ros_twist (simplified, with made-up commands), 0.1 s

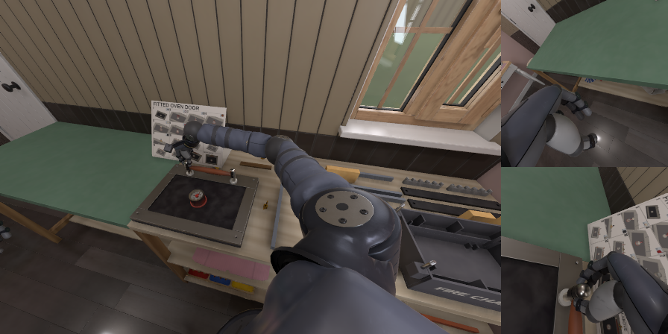R 695 -330 98, 0 0 -100, 100 3 0, 17, tips 14 30 124, 24 62 125, 6 60 125, -10 40 58, -21 40 53. L 738 207 154, 0 0 -100, -97 22 0, 29, tips 15 -24 125, 24 -69 125, 6 -69 126, -10 -40 66, -21 -39 60. Base. Head -51 42. Camera 103 -65 597, 47 -57 -67, -77 -63 0

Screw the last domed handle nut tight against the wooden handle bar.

right_twist: {linear: {x: 0.000, y: 0.000, z: 0.000}, angular: {x: 0.00, y: 0.00, z: -1.91}}
right_gripper: {position: 0.001}
right_thumb: {thumb_x: 0.000, thumb_y: 0.000, thumb_z: 0.000}
right_index: {index_x: 0.000, index_y: 0.000, index_z: 0.000}
right_middle: {middle_x: 0.000, middle_y: 0.000, middle_z: 0.000}
right_ring: {ring_x: 0.000, ring_y: 0.000, ring_z: 0.000}
right_little: {little_x: -0.004, little_y: 0.010, little_z: -0.010}
left_twist: {linear: {x: 0.000, y: 0.000, z: 0.000}, angular: {x: 0.00, y: 0.00, z: 0.00}}
left_gripper: {position: 0.030}
left_thumb: {thumb_x: 0.000, thumb_y: 0.000, thumb_z: 0.000}
left_index: {index_x: 0.000, index_y: 0.000, index_z: 0.000}
left_middle: {middle_x: 0.000, middle_y: 0.000, middle_z: 0.000}
left_ring: {ring_x: 0.000, ring_y: 0.000, ring_z: 0.000}
left_little: {little_x: 0.000, little_y: 0.000, little_z: 0.000}
cmd_vel: {linear: {x: 0.000, y: 0.000}, angular: {z: 0.00}}
head: {pan: 0.00, tilt: 0.00}
